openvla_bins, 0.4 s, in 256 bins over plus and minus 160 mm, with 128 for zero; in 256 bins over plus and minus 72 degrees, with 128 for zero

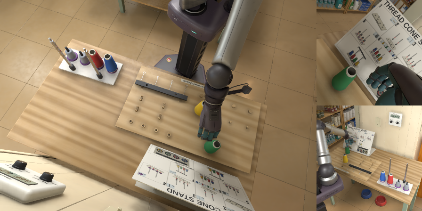R 199 84 720, -2 33 94, 0 94 -33, 58, tips 15 10 124, 21 83 125, 4 83 126, -12 83 121, -28 85 109. Base. Camera 871, 2 -34 -94

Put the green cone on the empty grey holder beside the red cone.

152 164 135 128 127 124 154 128 128 128 128 128 128 128 128 128 128 128 128 128 128 128 128 128 128
